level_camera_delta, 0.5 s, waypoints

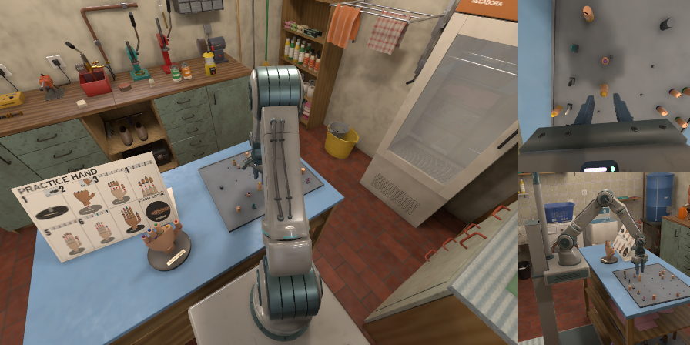R 5 694 599, 0 100 0, -73 0 69, 35. Base. Camera 776, 0 74 68, 100 0 0

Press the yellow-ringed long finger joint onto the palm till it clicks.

R498540500501500500500 B500500500
